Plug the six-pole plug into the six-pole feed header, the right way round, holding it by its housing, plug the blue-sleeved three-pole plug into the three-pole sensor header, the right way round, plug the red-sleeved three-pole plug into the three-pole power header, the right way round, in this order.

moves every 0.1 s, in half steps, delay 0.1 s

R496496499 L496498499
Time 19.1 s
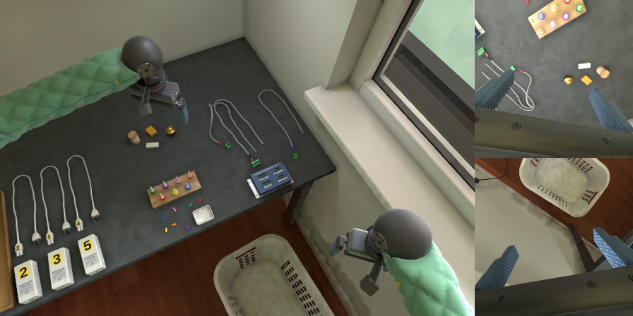C561 R567683286500600500404500529110e596646164 L447671379500600500404500528110e333642329

R496496499 L514522497500488500500
L542560497500472500476
L570582497500464500500
L589574498500466500472
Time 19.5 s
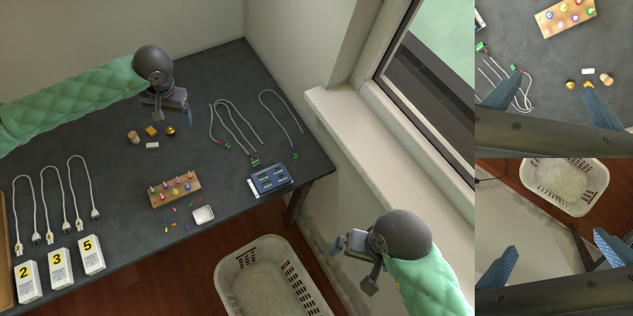C561 R567683285500600500404500529110e596646164 L453680379500600500401500516086e336645329

R498496499 L598560495501470498500
L605558493501472498488
L600552496501474498500
L603554495500474500500
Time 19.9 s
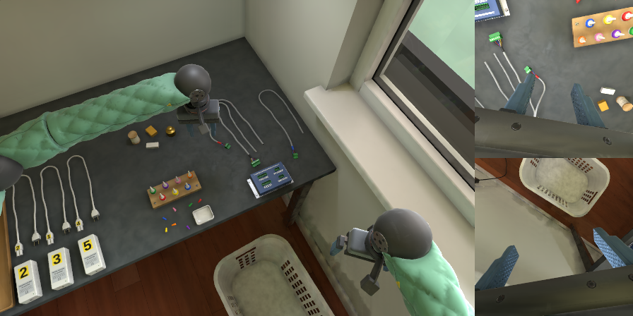C561 R568683286500600500404500528110e596646164 L474693379500600499400500494053e354651330

L602556496500472500500
L605558495503470499500
L598560497503468499500
L591568497501468498500
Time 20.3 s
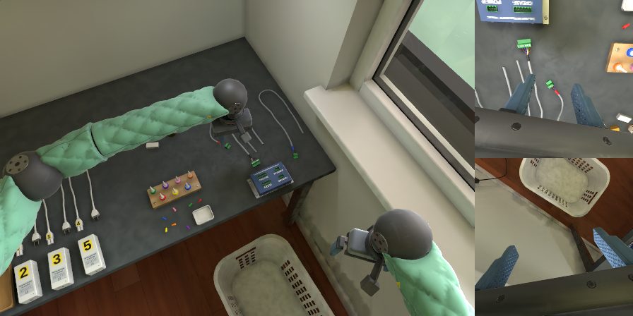C561 R568683286500600500404500529110e596646164 L496706378500600499404499474053e377656326

L574580496501464498500
L559594497501458498500
L536580497503466499500
L513538499503484499500
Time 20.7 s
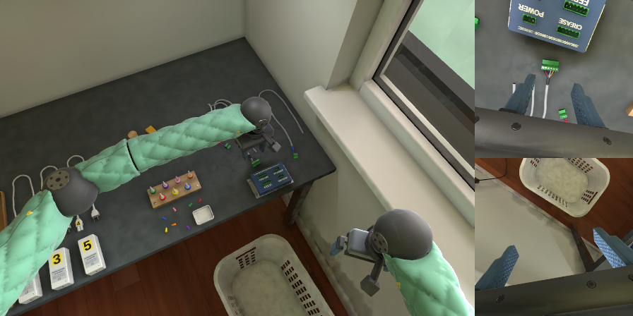C561 R568683286500600500404500529110e596646164 L511724378500600498414499449053e396664320

hold
R494494498
L498496499500500500485
L498512499500498500500
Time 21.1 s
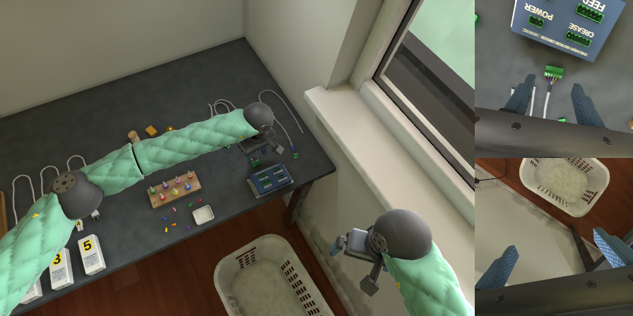C561 R567683285500600500404500529110e596646164 L512726378500600499416500446053e398666318

R500498500 L498536499499496502500
L496548500
L498540499
L496522499
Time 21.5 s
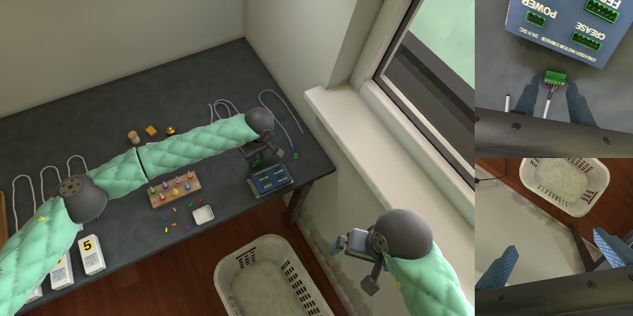C561 R568683286500600500404500529110e596646164 L512734378499600499417499444038e400669317

L497506497500500500500
hold
L497494497500500500491
hold
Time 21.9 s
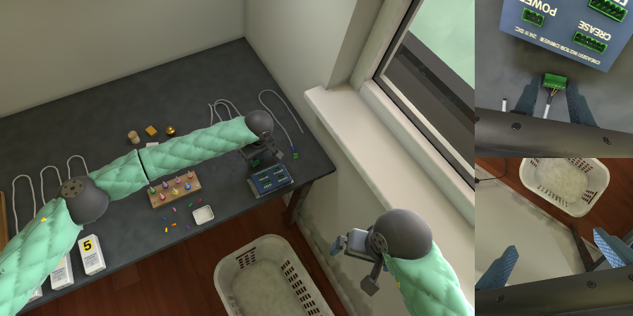C561 R567683286500600500404500528110e596646164 L512736378499600498417498444038e401671317

hold
R496496499
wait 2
L499496497499498497500
L497498497485490488500
